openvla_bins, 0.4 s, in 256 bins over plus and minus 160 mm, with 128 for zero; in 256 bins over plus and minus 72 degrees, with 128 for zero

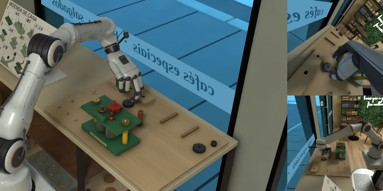R -66 -11 1938, -5 83 56, 70 43 -57, 59, tips 22 26 176, 33 106 178, 8 106 178, -14 57 94, -30 55 84. Base. Camera 1176, 5 -82 -57

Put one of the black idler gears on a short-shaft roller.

129 128 134 128 128 128 109 128 128 128 128 128 128 128 128 128 128 128 128 128 128 128 128 128 128
